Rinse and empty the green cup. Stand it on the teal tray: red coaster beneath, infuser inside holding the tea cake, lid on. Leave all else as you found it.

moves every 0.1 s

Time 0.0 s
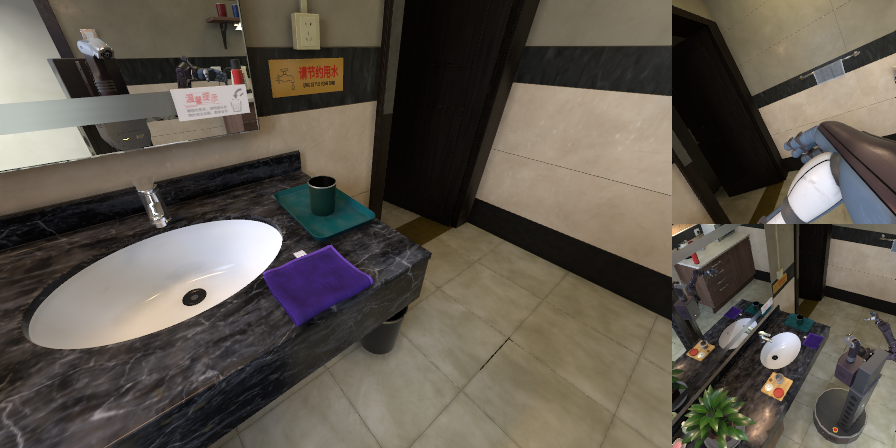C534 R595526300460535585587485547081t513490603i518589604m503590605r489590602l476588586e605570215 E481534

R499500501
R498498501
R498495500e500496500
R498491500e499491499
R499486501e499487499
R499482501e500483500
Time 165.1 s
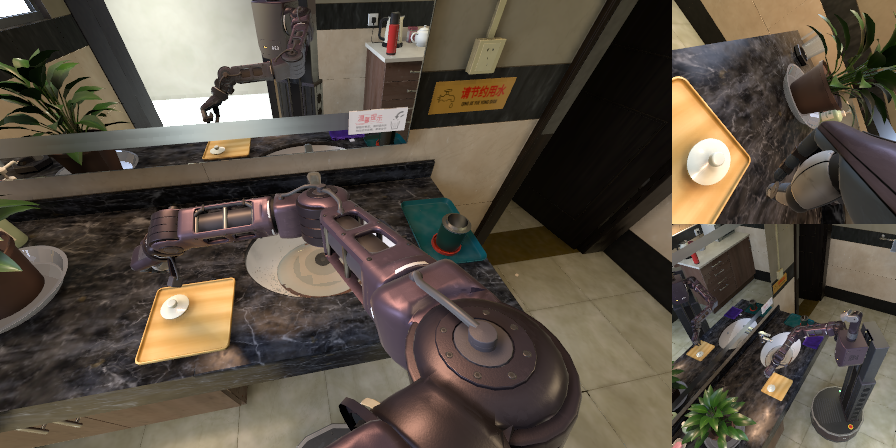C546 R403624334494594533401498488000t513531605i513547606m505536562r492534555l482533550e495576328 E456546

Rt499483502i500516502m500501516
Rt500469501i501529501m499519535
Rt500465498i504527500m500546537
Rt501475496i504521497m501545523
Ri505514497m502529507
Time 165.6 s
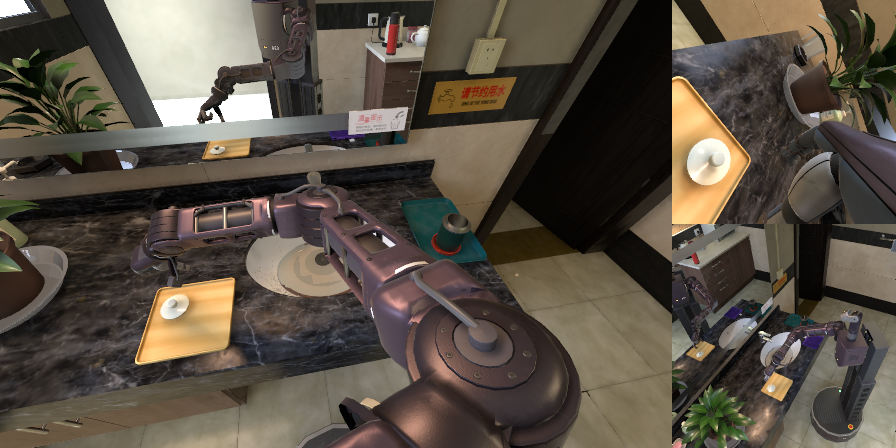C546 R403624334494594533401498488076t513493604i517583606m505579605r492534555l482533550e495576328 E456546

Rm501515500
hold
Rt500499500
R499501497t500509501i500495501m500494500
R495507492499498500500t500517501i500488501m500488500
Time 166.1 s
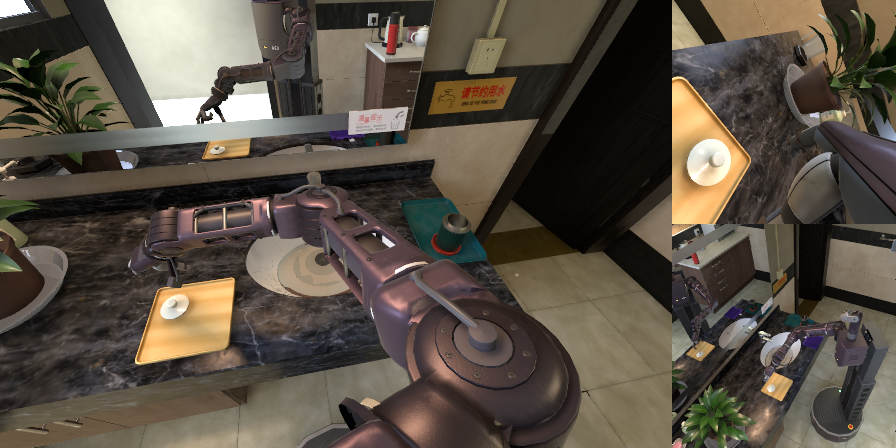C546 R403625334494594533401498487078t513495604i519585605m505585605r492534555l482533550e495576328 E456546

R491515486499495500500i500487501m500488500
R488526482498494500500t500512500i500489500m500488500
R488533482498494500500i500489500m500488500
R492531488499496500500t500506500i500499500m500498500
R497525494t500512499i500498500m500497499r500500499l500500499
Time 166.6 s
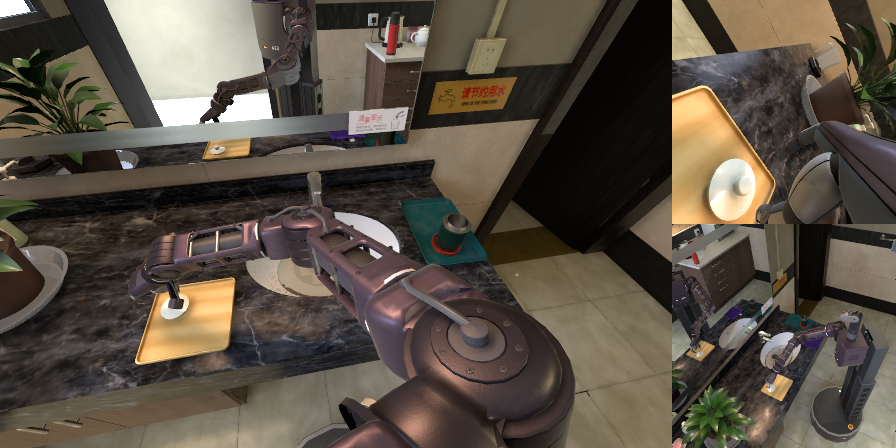C546 R398637327491595530402498479047t513511604i519570606m505569605r492534555l482533550e489583323 E456546

R500514498t500502500m500498500r499500500l500500501
Rt500506499i500494499m500494499r500500499l500500499
Rt500497500i500500499m500500501r500500501l500500501
Rt500496500i500498500m500500501
hold
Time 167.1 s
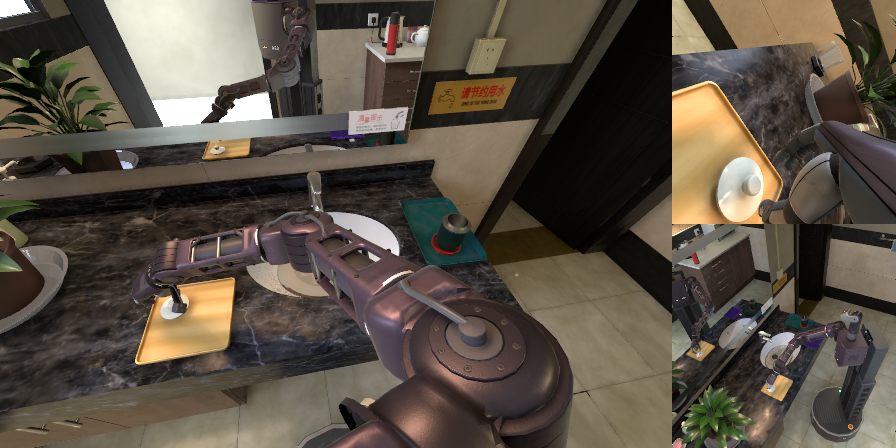C546 R398641327491595530402498479041t513515604i520568605m505567606r492534555l482533550e489585322 E456546

hold
Rm500499499
hold
hold
hold
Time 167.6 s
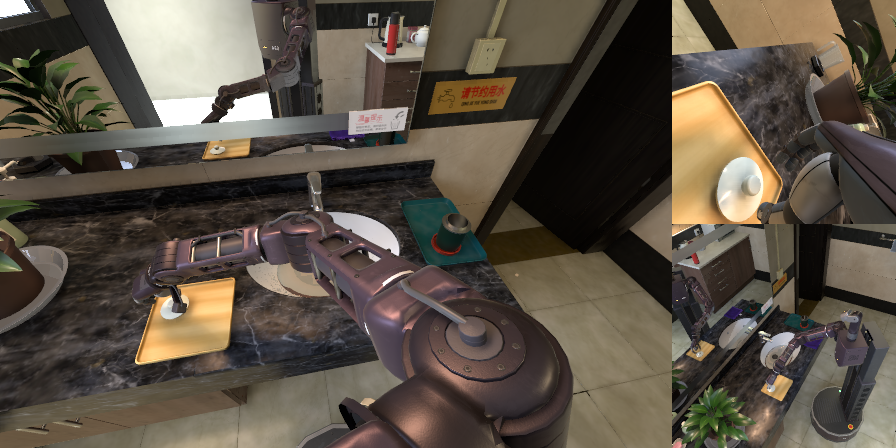C546 R398641327491595530402498479042t513512604i519566605m505566605r492534556l482533550e489585322 E456546

hold
hold
hold
hold
hold
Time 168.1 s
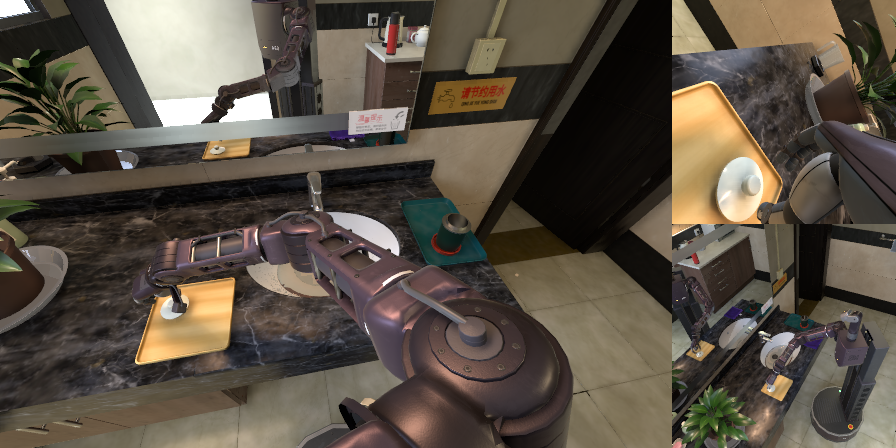C546 R398641327491595530402498479042t513512604i519566605m505566605r492534556l482533550e489585322 E456546

hold
hold
hold
hold
hold
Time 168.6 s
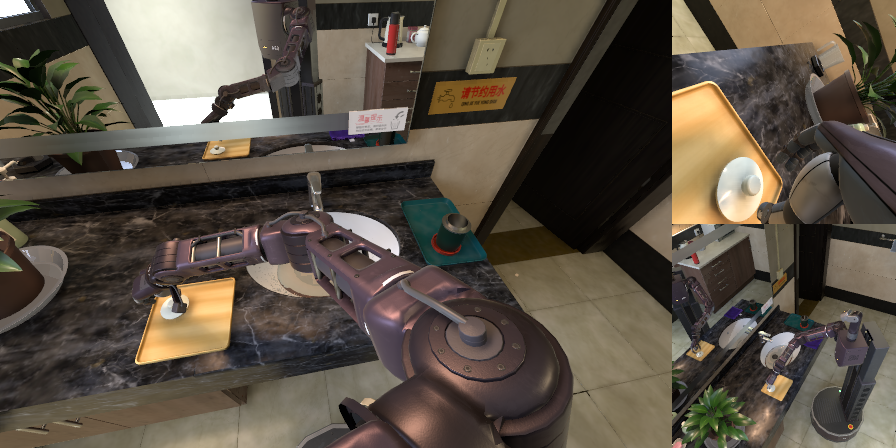C546 R398641327491595530402498479042t513512604i519566605m505566605r492534556l482533550e489585322 E456546

hold
hold
hold
hold
hold
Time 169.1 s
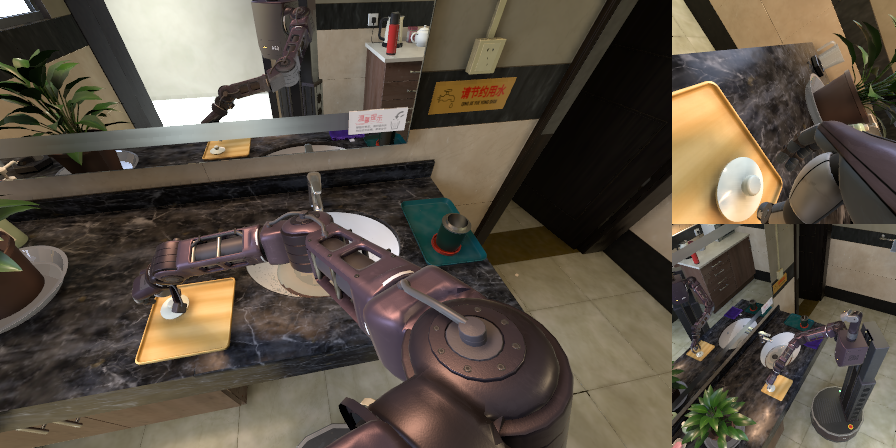C546 R398641327491595530402498479042t513512604i519566605m505566605r492534556l482533550e489585322 E456546

hold
hold
hold
hold
hold
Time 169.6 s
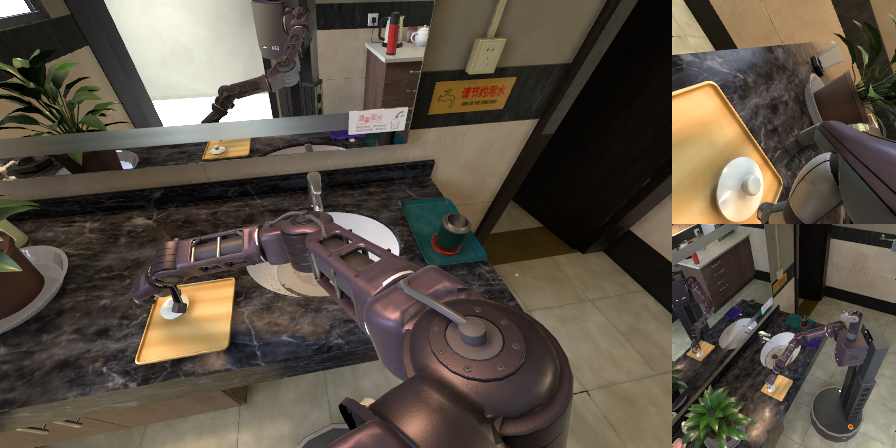C546 R398641327491595530402498479042t513512604i519566605m505566605r492534556l482533550e489585322 E456546

hold
hold
hold
hold
hold
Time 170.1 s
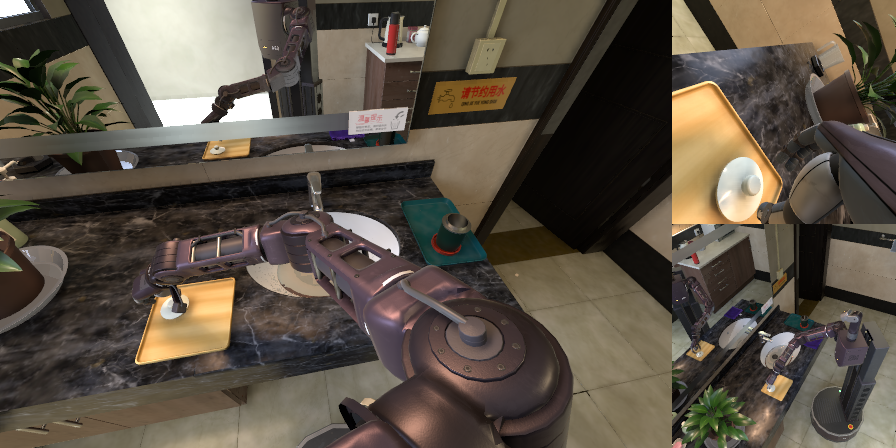C546 R398641327491595530402498479042t513512604i519566605m505566605r492534556l482533550e489585322 E456546

hold
hold
hold
hold
hold
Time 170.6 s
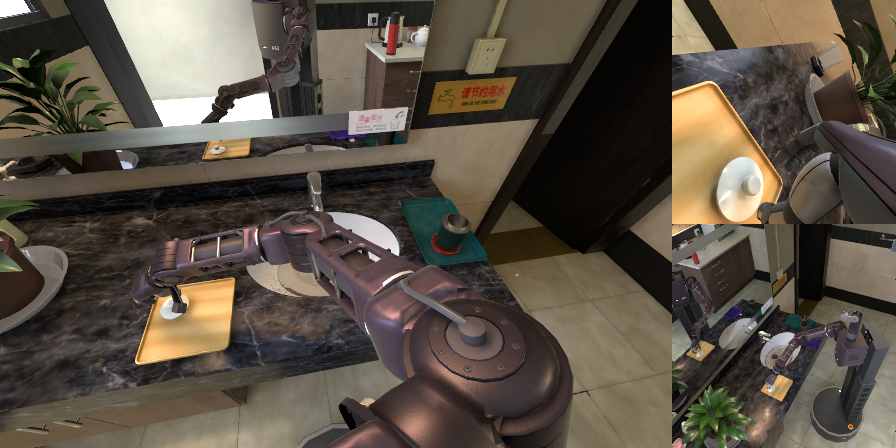C546 R398641327491595530402498479042t513512604i519566605m505566605r492534556l482533550e489585322 E456546

hold
hold
hold
R500510499
R500521499
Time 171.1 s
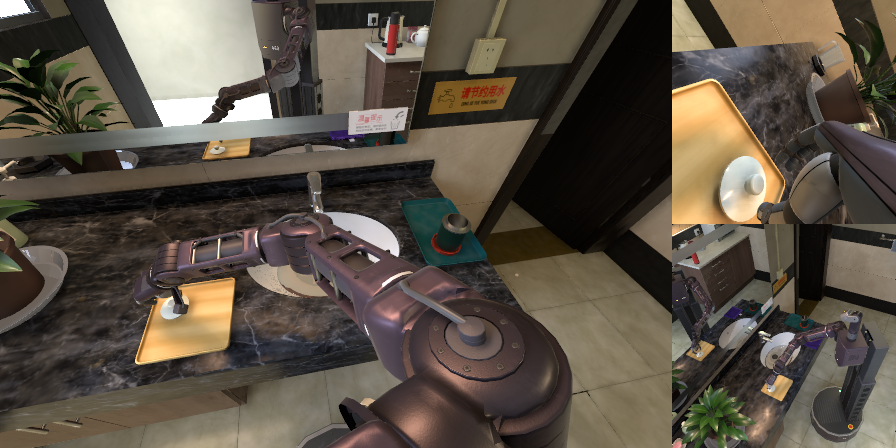C546 R398644327491595530402498479042t513512604i519566605m505566605r492534556l482533550e488585321 E456546

R500523498
R500517499
R500510498
hold
hold
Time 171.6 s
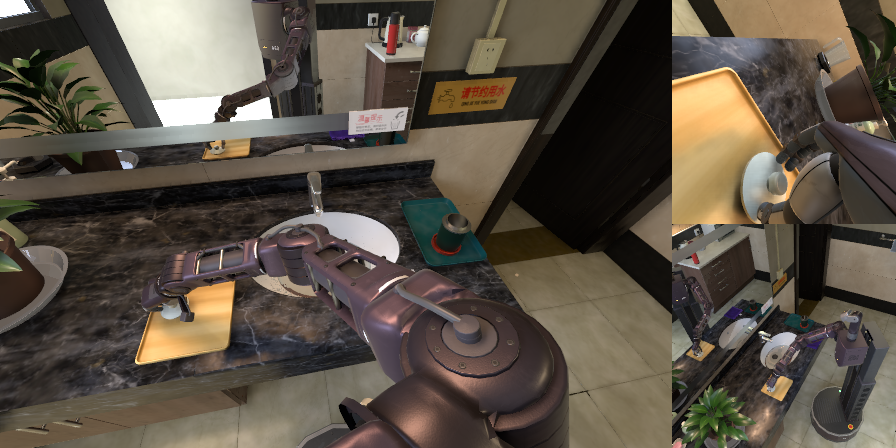C546 R398650327491595530402498479042t513512604i519566605m505566605r492534556l482533550e487589318 E456546

hold
hold
Rt500505500i500495500m500496500
hold
Ri500495500m500496500
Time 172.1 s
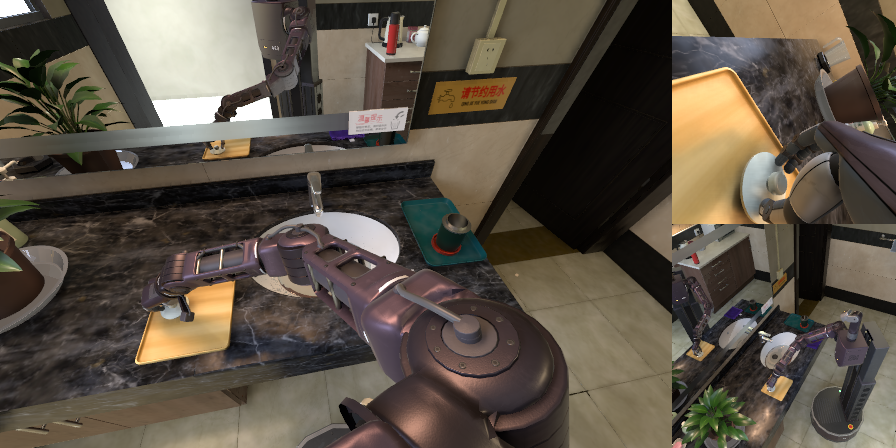C546 R398650327491595530402498479034t513516604i519562605m505563605r492534556l482533550e487589318 E456546

Rt500504500i500495500m500496500
Ri500495500m500496500
Rt500503500i500495500m500496500
Rt500503501i500494500m500496501
Rt500503500i500494499m500496500
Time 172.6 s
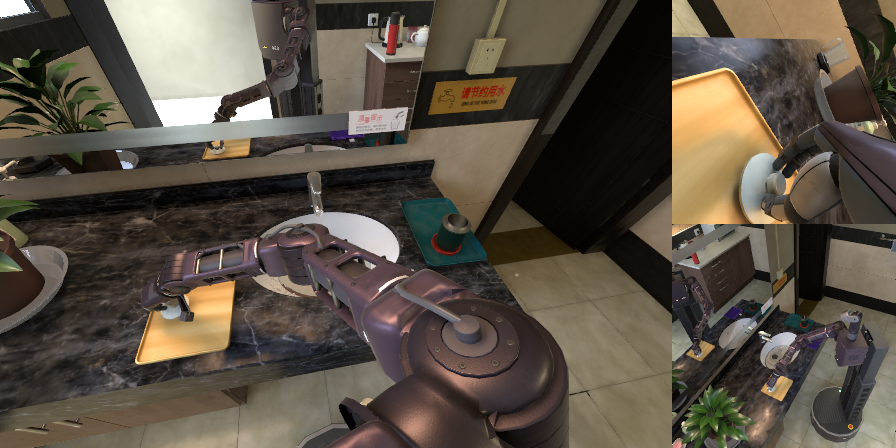C546 R398650327491595530402498479023t513521605i520556606m505557605r492534556l482533550e487589318 E456546

Rt500504500i500493500m500495500
Rt500505500i500494500m500495500
Rt499500500i500494500m500495500
R501501500m500495500
Rt500507498i500494498m500499499r500500499l500500499
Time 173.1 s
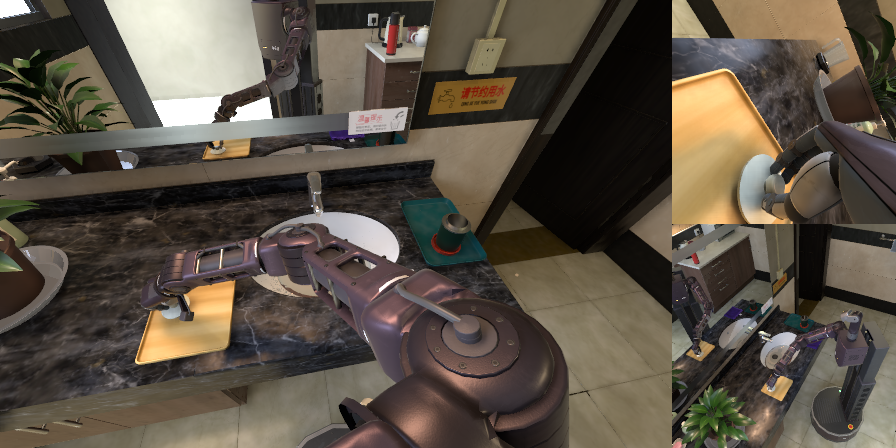C546 R398650327491595530402497479017t512521605i520551606m505550605r492534556l482533550e487589319 E456546

Rt501514497i499493497m500497498r500500498l500500498
Rt502518495i499491497m500495497r500500497l501500498
Rl501500498
Ri498491497m499494497r500500498l501500498
Rr500500498
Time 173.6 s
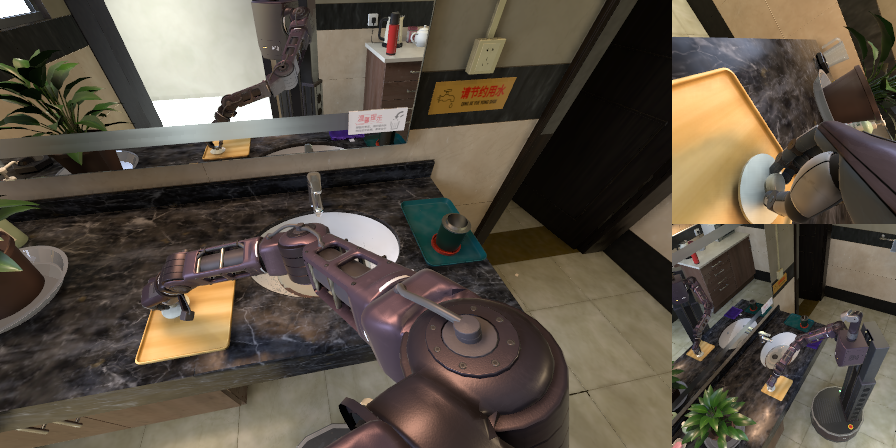C546 R398650327491595530402497479014t512524604i520550606m505550604r492533552l483533547e487589319 E456546

Rr500500498l500500498
hold
Rr500500498l500500498
hold
Rr500501498l500501498
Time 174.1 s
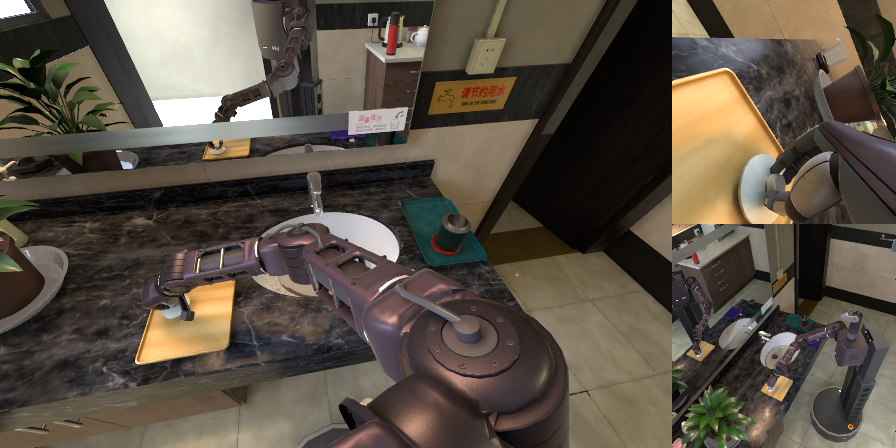C546 R398650327491595530402497479014t512524604i520550606m505550604r492533550l482533545e487589319 E456546

hold
hold
R500494499
R500487499r500501499l500501499
R499480499t501513496i499492497m500496498
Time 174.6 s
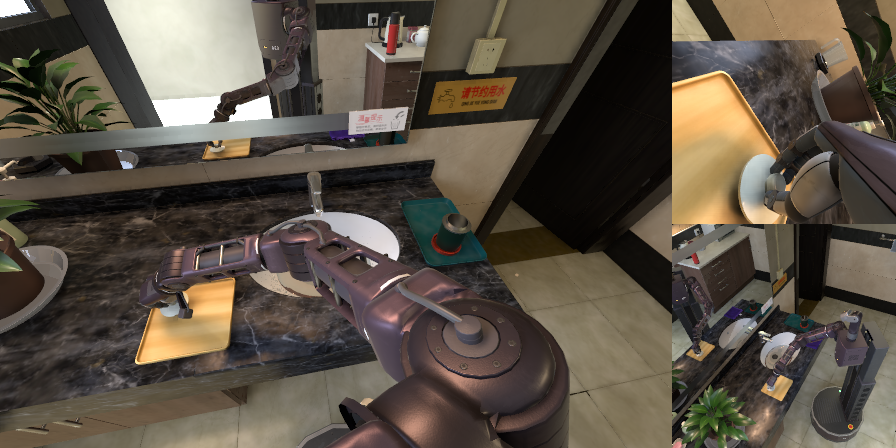C546 R398648327491595530402498479013t512524604i520550606m505549604r492534548l482534543e488588319 E456546

R500480498t501511497i499493498m500497499
R500486498t501512497m500496499r499501499
Rt502514496i499492497m500495498
Rt502515495i499491496m500494497
Ri498491497
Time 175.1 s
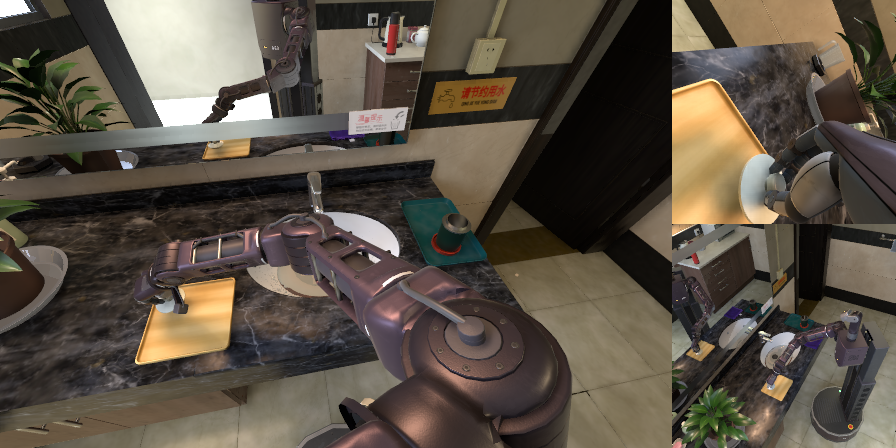C546 R398642327491595530402498479013t512524604i521549605m505550605r491536547l482535543e489586321 E456546

hold
Rt502515496
R500499498
hold
hold
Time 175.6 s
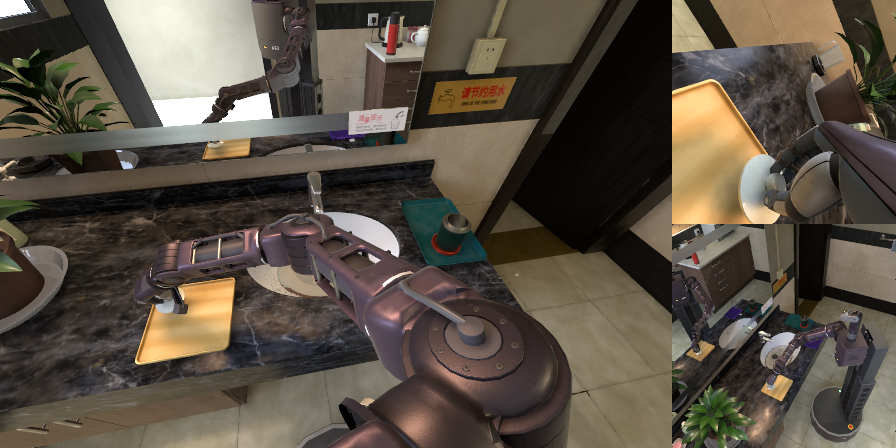C546 R398642327491595530402498479013t512524604i520550606m505550604r491536547l482535543e489586321 E456546

R500499498
hold
hold
hold
hold
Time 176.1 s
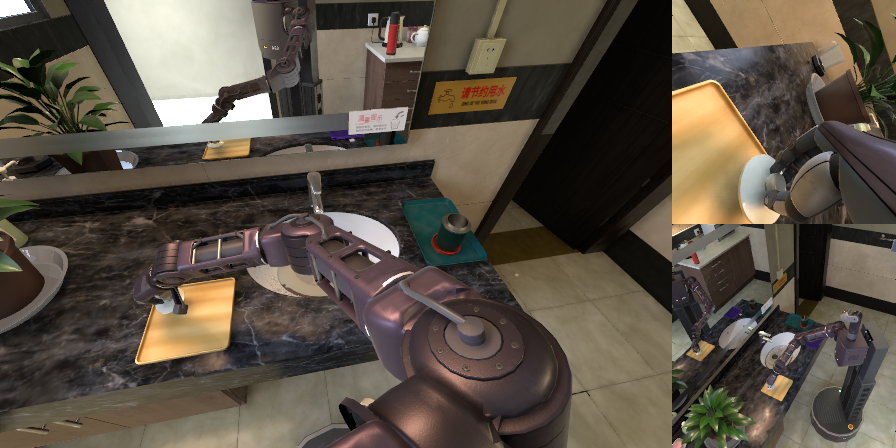C546 R398642327491595530402498479013t512524604i520550606m505550604r491536547l482535543e489586321 E456546

R500488498e500491505
R501476499
R507462501500501500500
R515456503500504500500
R532461508500508500500
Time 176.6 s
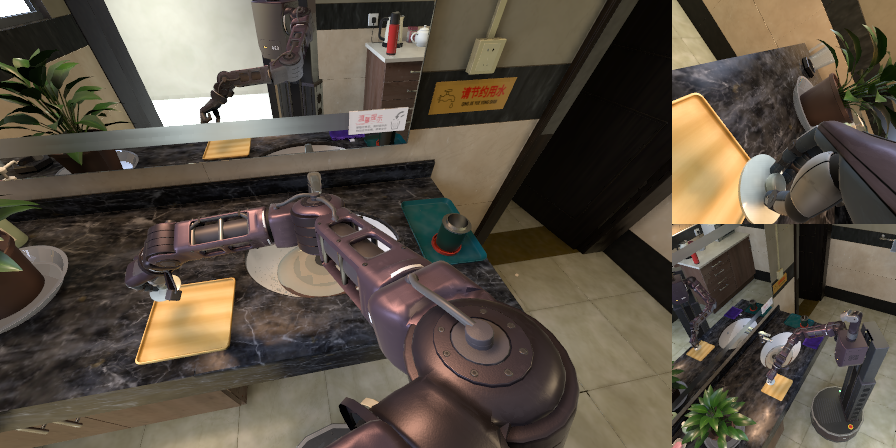C546 R402627328492595530402497482013t512524604i520550606m505550604r491536547l482535543e493579326 E456546

R547472512500511501500
R557483515500514501500
R560488516499515501500
R560491517499515500500
R559492517500515500500e553491506
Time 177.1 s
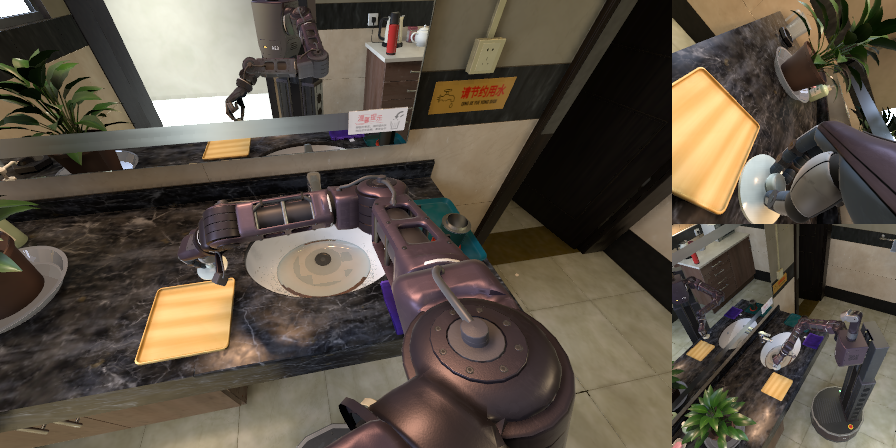C546 R431619336498595531400495507013t512524604i520550606m505550604r491536547l482535543e519576334 E456546

R558493518500515500500e553488503
R559493520500515500500
R559493521500515499500
R559494522500515499500
R557494522500515499500
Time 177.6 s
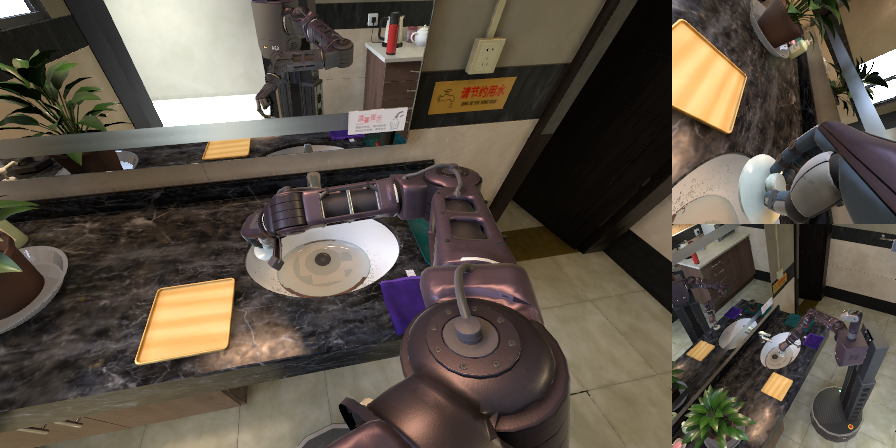C546 R459616346505595531405495531013t512524604i520550606m505550604r491536547l482535543e546570333 E456546

R558494522500515499500
R558494521499515499500
R558495520499515499500
R558496518500515498500
R559496516500515498500
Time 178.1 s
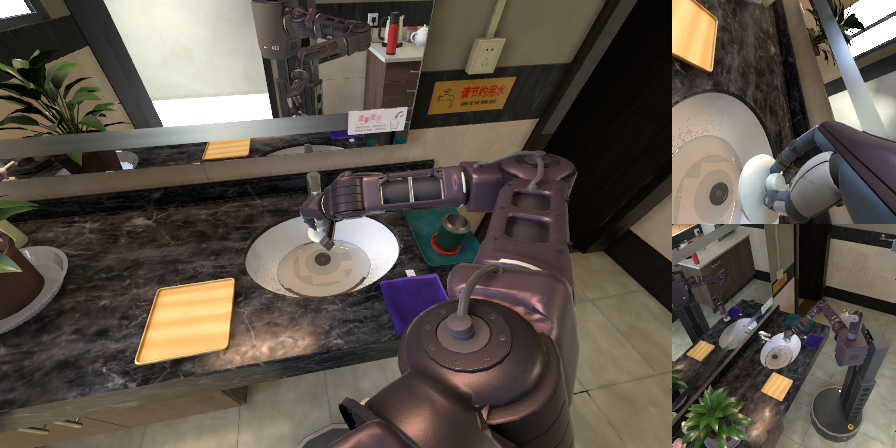C546 R493613358515595527418497557013t512524604i520550606m505550604r491536547l482535543e568559324 E456546

R560496513500515499500
R560496511500515499500
R561497511499515499500e528475471
R560497510499515499500e525479470
R560498511500515499500e520480472
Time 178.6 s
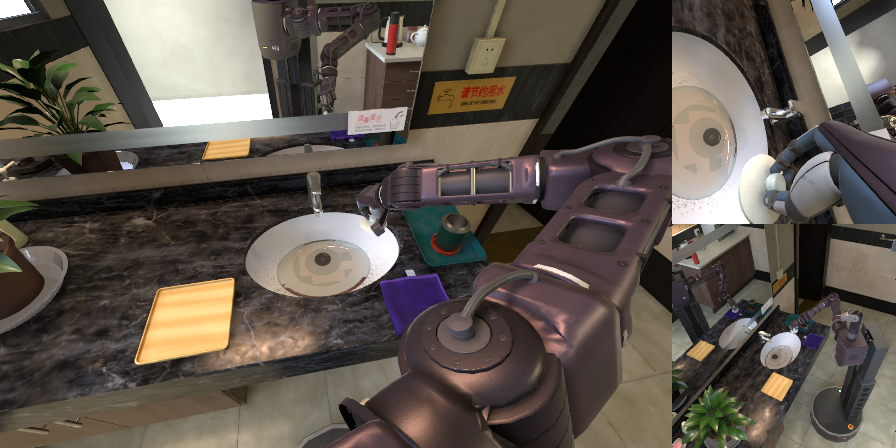C546 R525612364522595521436498577013t512524604i520550606m505550604r491536547l482535543e584545309 E456546

R561499512500515499500e515481475
R561499513500515499500i499490496m500495498
R560499514500515499500
R559499516500515500500
R560500516500515500500
